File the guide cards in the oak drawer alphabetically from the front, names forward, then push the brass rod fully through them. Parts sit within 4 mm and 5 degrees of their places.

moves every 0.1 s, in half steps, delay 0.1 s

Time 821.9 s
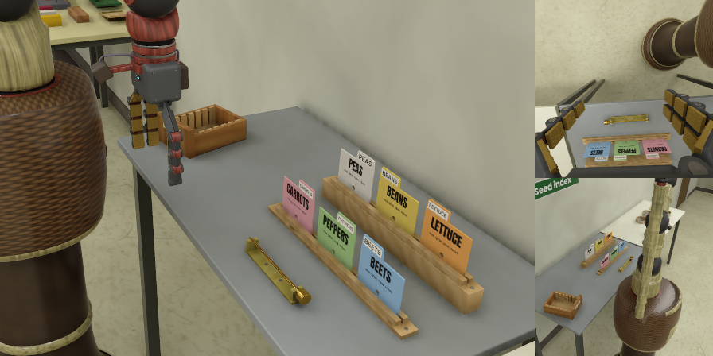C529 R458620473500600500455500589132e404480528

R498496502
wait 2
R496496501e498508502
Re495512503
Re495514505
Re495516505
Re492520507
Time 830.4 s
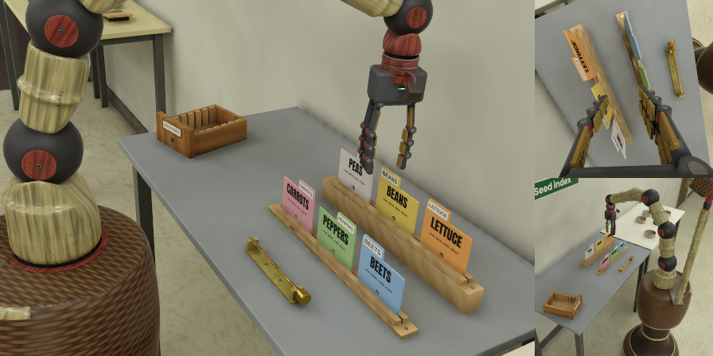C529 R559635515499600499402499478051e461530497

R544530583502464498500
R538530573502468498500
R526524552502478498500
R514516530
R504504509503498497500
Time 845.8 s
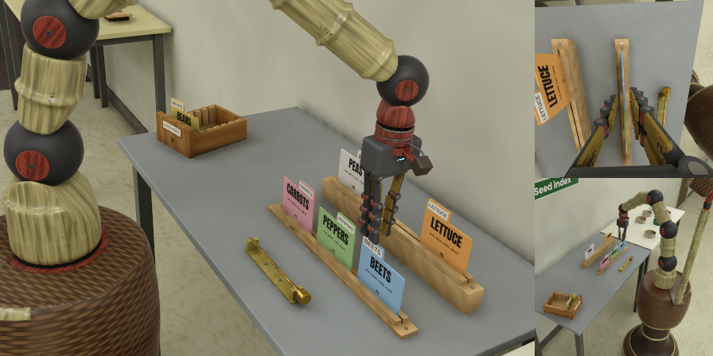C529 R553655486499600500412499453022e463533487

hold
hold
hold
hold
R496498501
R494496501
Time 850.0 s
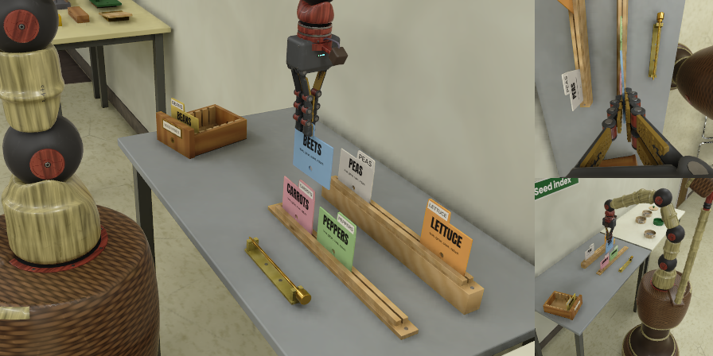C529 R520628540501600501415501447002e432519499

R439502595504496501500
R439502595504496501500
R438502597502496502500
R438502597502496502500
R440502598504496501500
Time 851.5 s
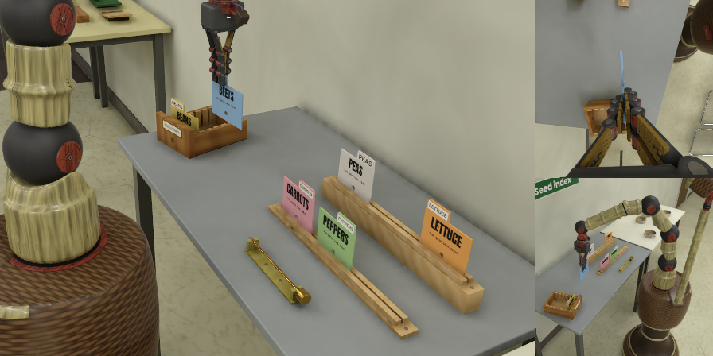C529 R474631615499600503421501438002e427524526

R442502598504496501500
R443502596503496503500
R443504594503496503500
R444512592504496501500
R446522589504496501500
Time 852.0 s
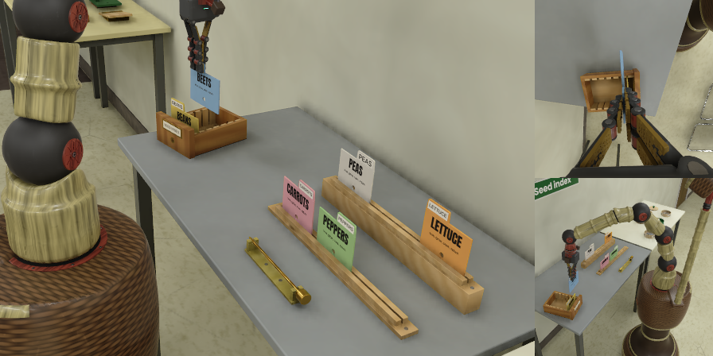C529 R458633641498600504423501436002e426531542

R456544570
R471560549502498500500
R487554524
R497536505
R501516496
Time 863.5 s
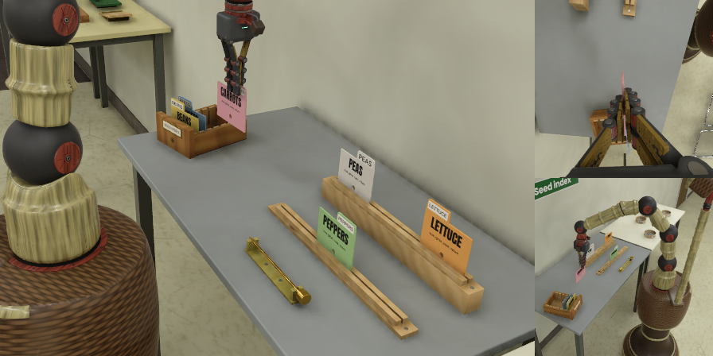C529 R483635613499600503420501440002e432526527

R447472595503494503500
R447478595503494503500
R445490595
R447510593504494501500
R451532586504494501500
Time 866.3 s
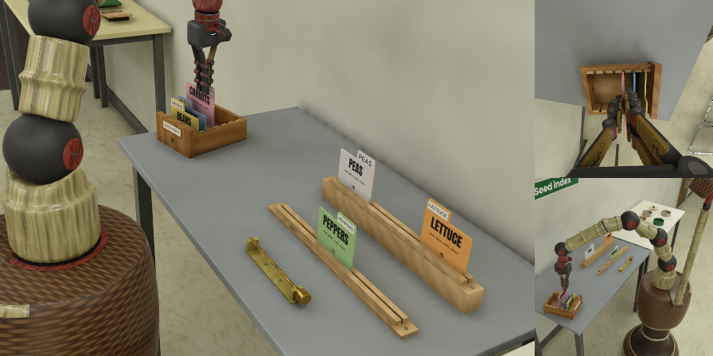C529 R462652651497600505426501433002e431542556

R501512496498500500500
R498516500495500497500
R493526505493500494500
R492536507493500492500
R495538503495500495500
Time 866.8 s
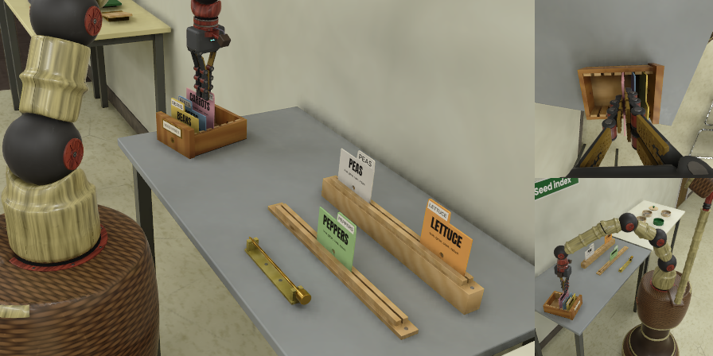C529 R462657652499600502426500433002e431545559

R498532498
R501520496
R501514496
hold
hold
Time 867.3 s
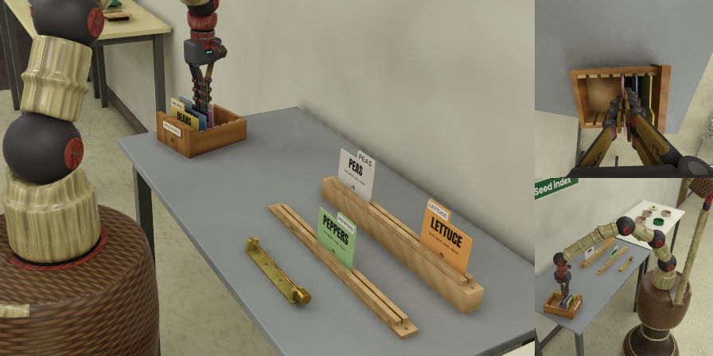C529 R461665652501600500426500433002e431549563

hold
hold
R501498496500500500510
R501498496500500500506
hold
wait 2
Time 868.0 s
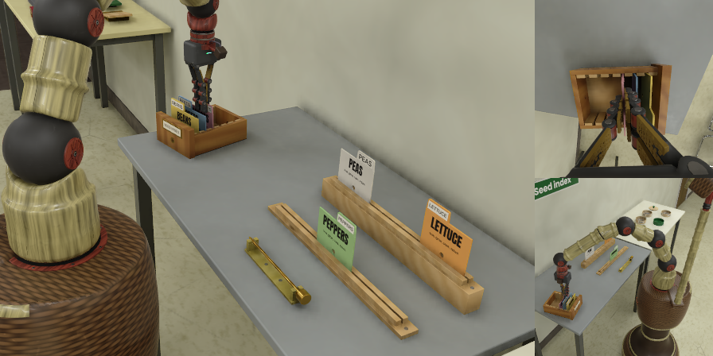C529 R461665652501600500426501433004e431549563

hold
hold
hold
hold
R500482498
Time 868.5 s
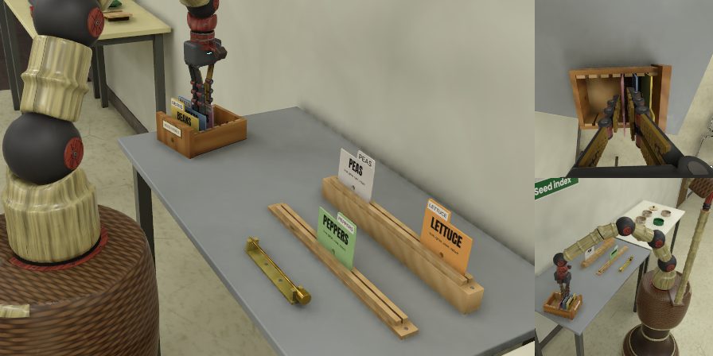C529 R461665652501600500426500433012e431549563

R503468495
R514448484
R526440467
R547446443502502500500
R562464421500504500510
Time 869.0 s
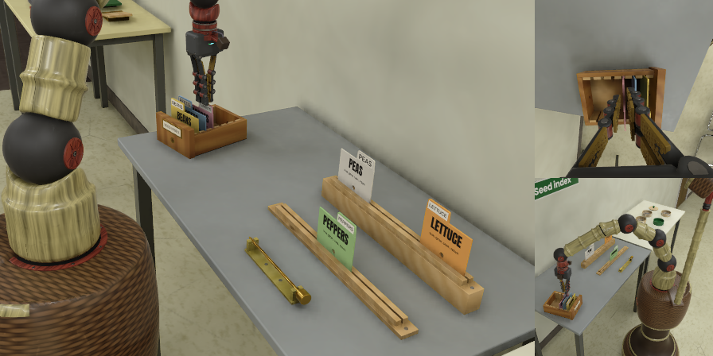C529 R463657650501600500426501433012e431545559

R572478411500504500500
R572484413500504500500
R572490413498504500500
R572490411498504500500
R572490411498504500500
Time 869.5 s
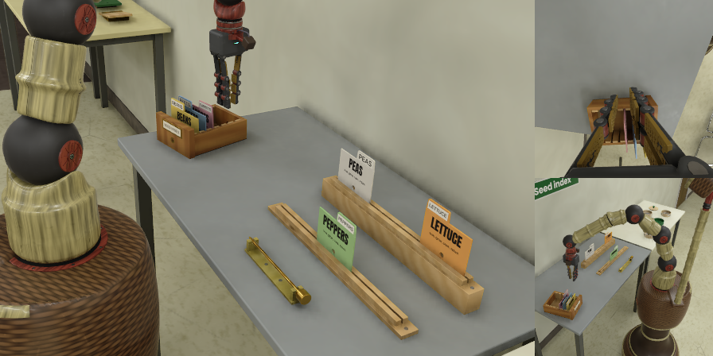C529 R481651628501600501423501436022e436536544

R572490411500506500500
R572490411
R574490411498504500500
R572492411498504500500
R572492411498504500500
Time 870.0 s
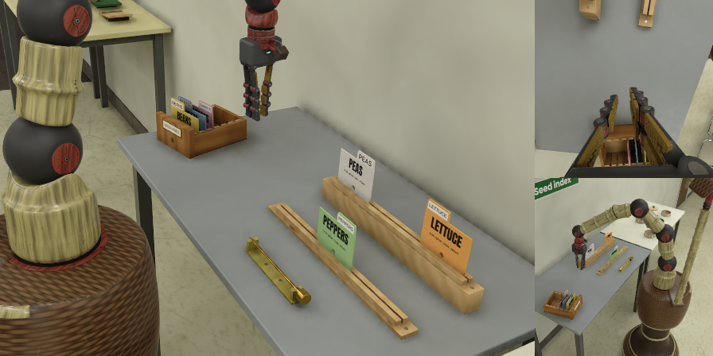C529 R500649606500600501421501439022e442532532

R572492411498504500500
R570492413498504500500
R570492413498504500500
R572490413498504498500
R572490413500504498500
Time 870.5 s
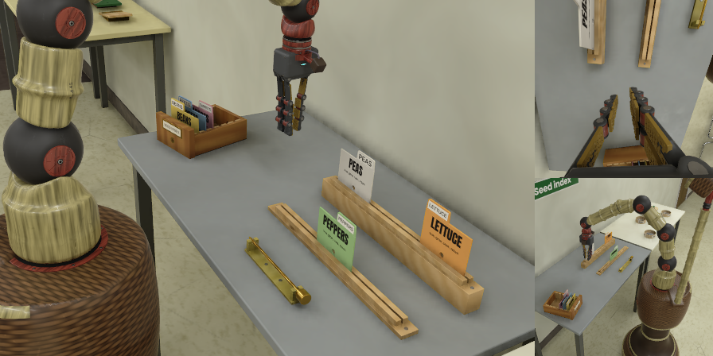C529 R519648583500600500419500442022e448531523

R570490413500504498500
R570492413498504500500
R570492413498504500500
R569492415498506500500
R569490415
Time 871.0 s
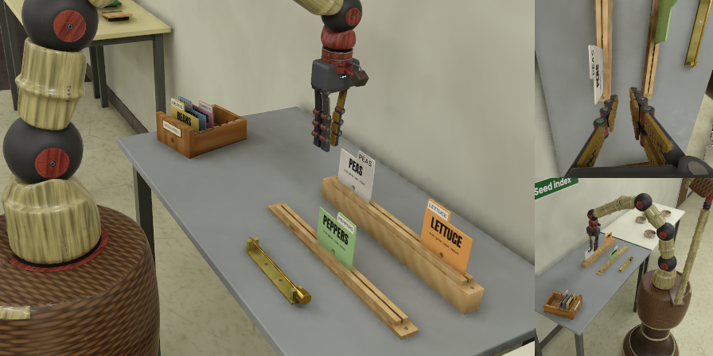C529 R538647560499600501417500445022e456532515

R569488415498504498500
R568490412498504498500
R568492412498504498500
R570492413500504500500
R569492415500504500500
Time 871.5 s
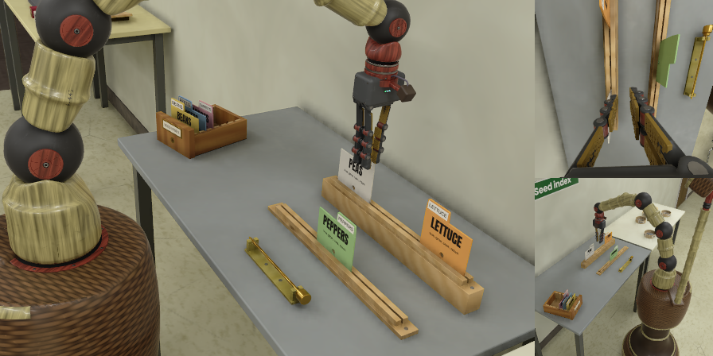C529 R557645537500600500414500448022e466535507

R569492415498504498500
R567494414498504498500
R567492414498504498500
R562496419498504498500
R556500428498504498500
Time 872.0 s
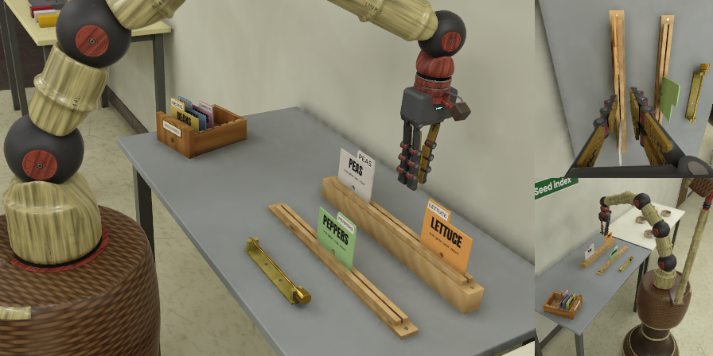C529 R576644515499600500413500451022e478542499

R539504449
R523506470500502500500
R507500487
hold
hold
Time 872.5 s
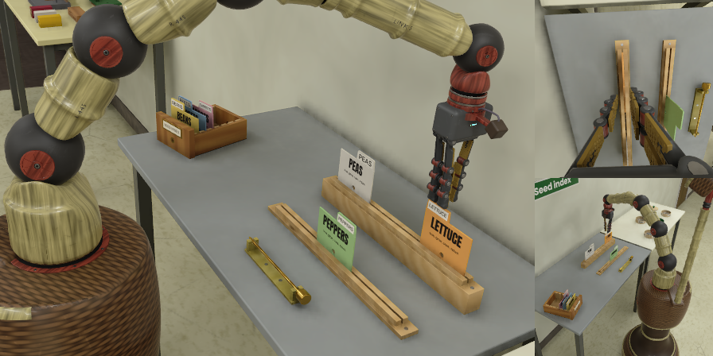C529 R586645503499600500412499453022e486548495

hold
hold
R498498500
R496498501
R493498503
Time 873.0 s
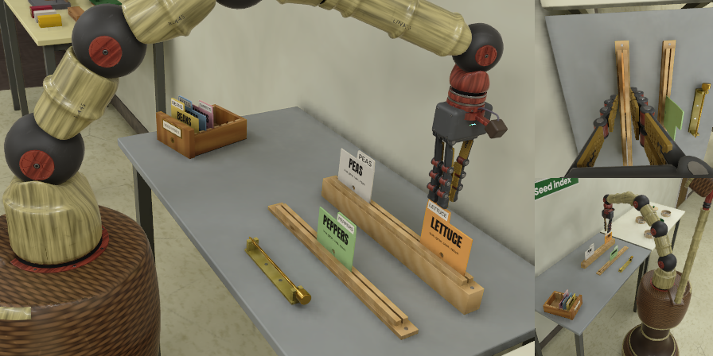C529 R586645503499600500412500453022e486548495

hold
hold
hold
R497502497500500498500
R497512497
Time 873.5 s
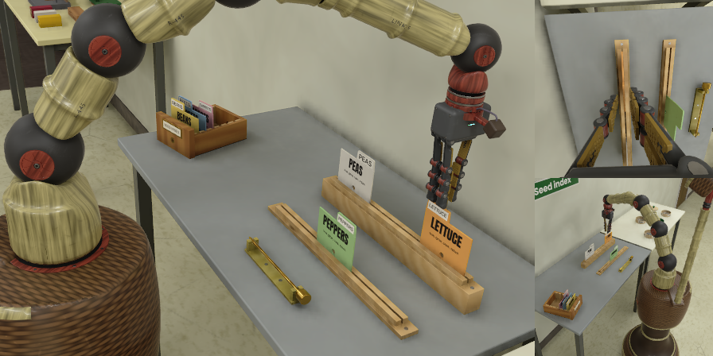C529 R586646504500600500412500453022e485548495

R495528497498498498500
R496536499498498498478
R496532499
R498520500
R496508499
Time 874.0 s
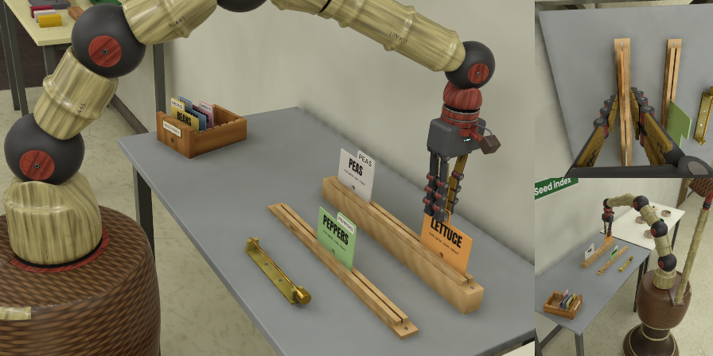C529 R586654503501600499412500453021e486549495

hold
hold
hold
hold
hold
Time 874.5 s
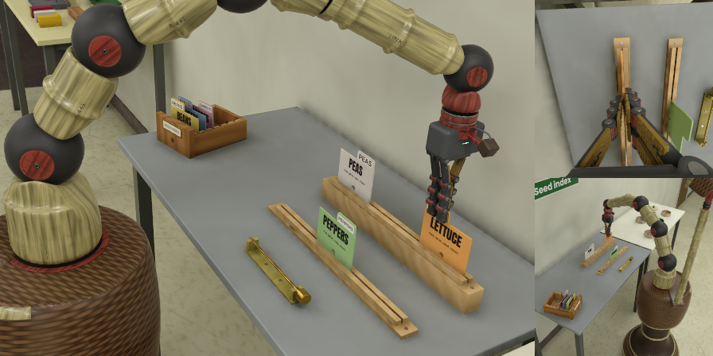C529 R585655503501600499412501453003e486550495

hold
hold
R497494497
hold
hold
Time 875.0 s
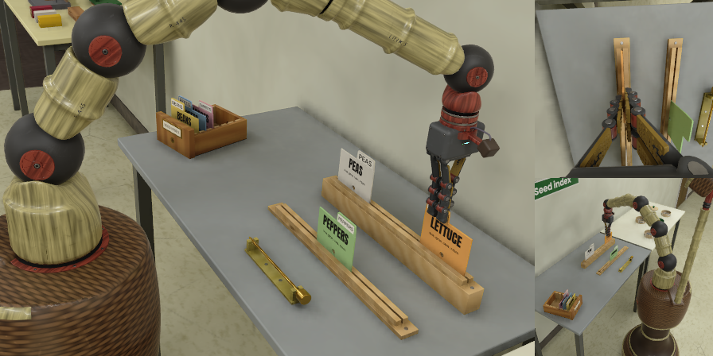C529 R585655503501600500412501453002e486550495

hold
R496480499
R495466503
R484448517
R468444536
R448452561500498500500
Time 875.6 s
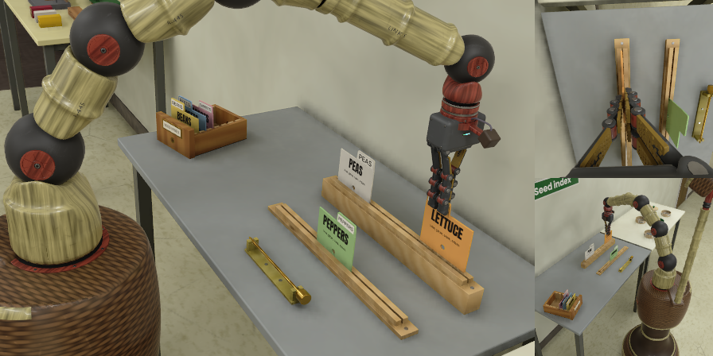C529 R585649504501600500412501453002e484547496

R434468580502496502500
R428480589502496502500
R428484589502496502500
R428490587502496502500
R428490587502496500500
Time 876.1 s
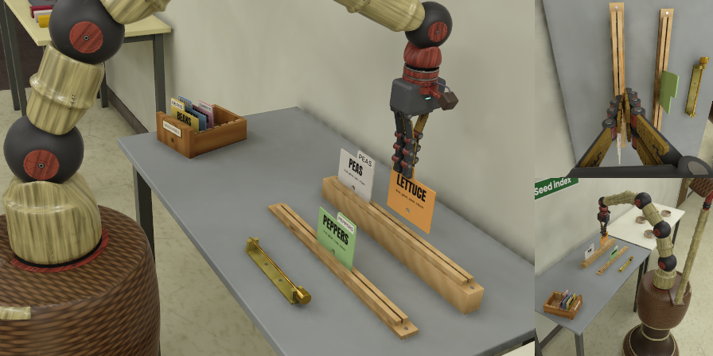C529 R569642524501600500413501450002e472538503

R428490587502496500500
R426490589502496502500
R426492589503496503500
R428490589503496503500
R428490587
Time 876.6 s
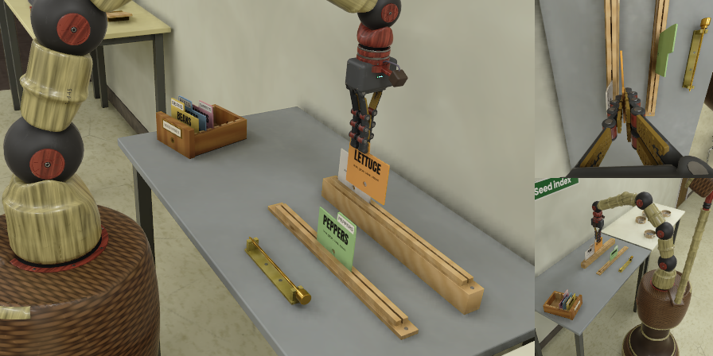C529 R550640548500600501415501447002e460532510

R426490587502496500500
R428490587502496500500
R426490589502496502500
R428492589502496502500
R428492587502496502500
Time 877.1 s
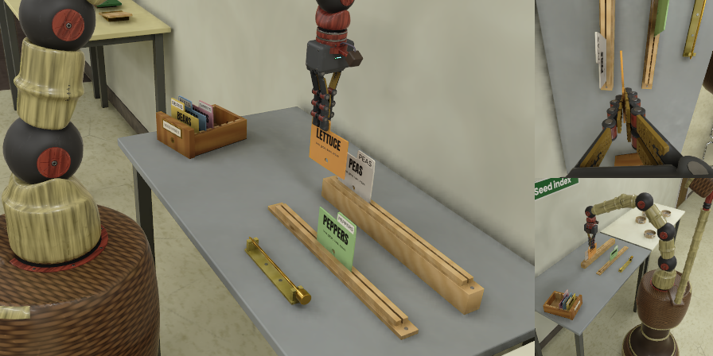C529 R532639571500600502417501444002e451529517

R428492587504496501500
R428490589504496501500
R426490589502496502500
R428492589502496502500
R430492589502496500500
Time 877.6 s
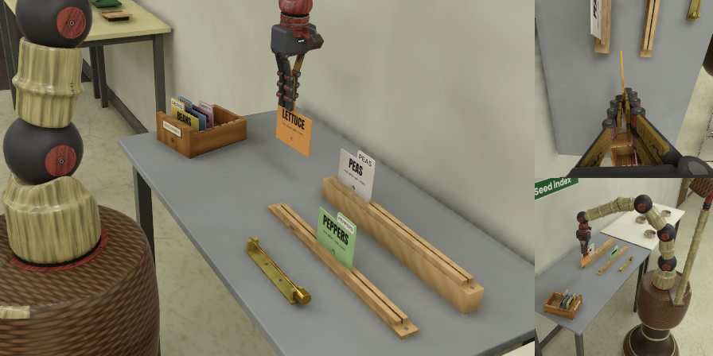C529 R513637594499600502419501441002e444529525

R428490587504496501500
R428490587503496503500
R428490587503496503500
R430492587502496500500
R430494587502496500500
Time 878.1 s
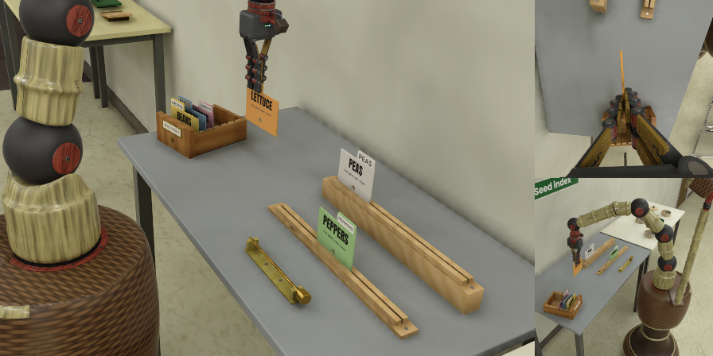C529 R495635618498600503421500438002e439531535

R430492587502496502500
R429492585502496502500
R431494585504496501500
R431500585504496501500
R431506585503496503500
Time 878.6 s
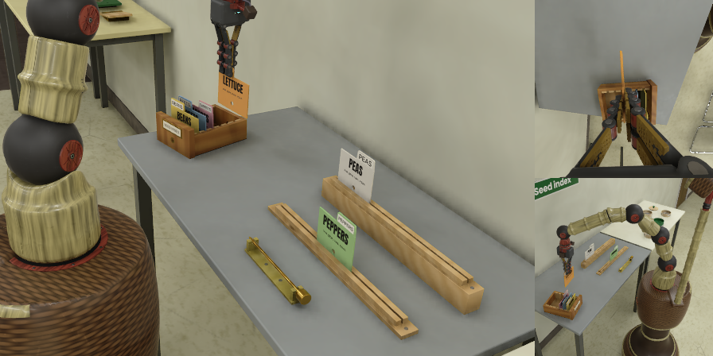C529 R476635642498600504423500436002e434536548

R433516582502496502500
R444532572502496500500
R455544556
R473542529
R490530508
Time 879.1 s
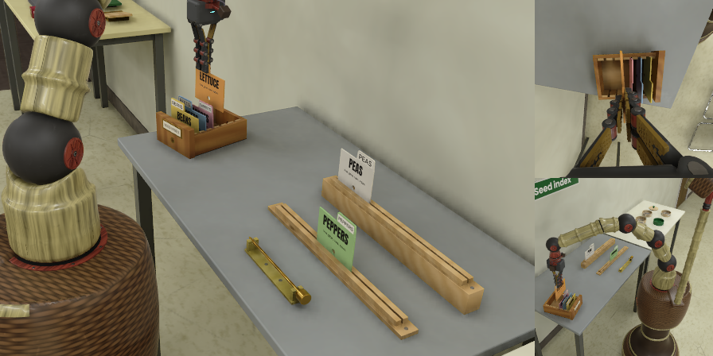C529 R460641662497600504426500433002e430546562

R500514498
hold
hold
hold
hold
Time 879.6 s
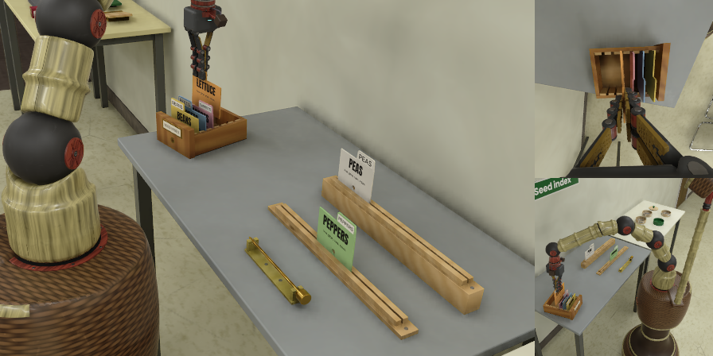C529 R459646664497600505425501433002e430548564

hold
R505496495
R506496493
hold
hold
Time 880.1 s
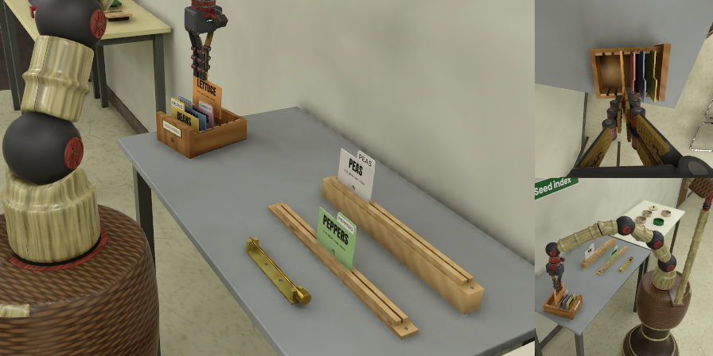C529 R459646664497600505426501433002e430548564

hold
R500504498502502502500
R502512498
R503516497502502500500
R503514497502502500500
